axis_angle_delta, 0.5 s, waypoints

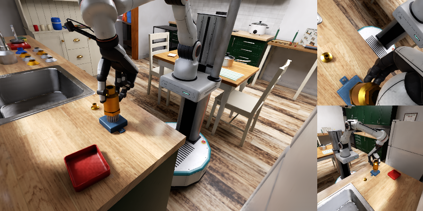R 664 61 132, 34 10 -94, -90 -26 -35, 54, tips 22 29 176, 34 103 178, 8 105 178, -14 57 87, -30 57 78. Base. Camera 946 528 449, -65 -53 -55, -67 74 7

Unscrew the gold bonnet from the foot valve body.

position: 0.3 -0.2 0.0; rotation: 0.02 -0.01 1.00 61.7; gripper: 4.0; thumb: 0.2 3.4 -0.9; index: -0.2 -1.7 -0.3; middle: 0.0 -1.8 -0.5; ring: -0.1 0.2 -0.6; little: -0.1 0.2 -0.5
base: 0.0 0.0 0.0
